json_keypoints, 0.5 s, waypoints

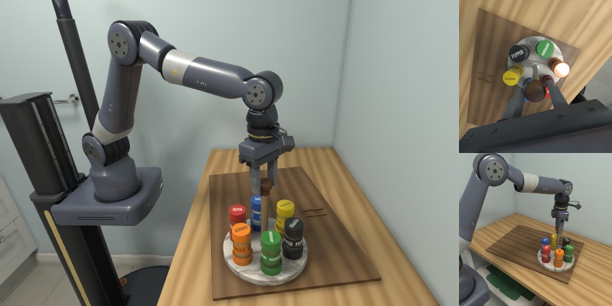R 562 -198 220, 1 0 -100, -68 -74 0, 45. Base. Camera 548 -725 556, -11 90 -43, 99 9 -6
{"arm": {"points": [560.6, -197.7, 340.0, 584.2, -174.2, 220.1, 539.9, -222.3, 219.8]}, "base": [0.0, 0.0, 0.000]}

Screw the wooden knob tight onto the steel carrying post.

{"arm": {"points": [560.8, -197.1, 339.5, 581.7, -171.7, 219.5, 542.6, -224.1, 219.5]}, "base": [0.0, -0.6, 0.000]}
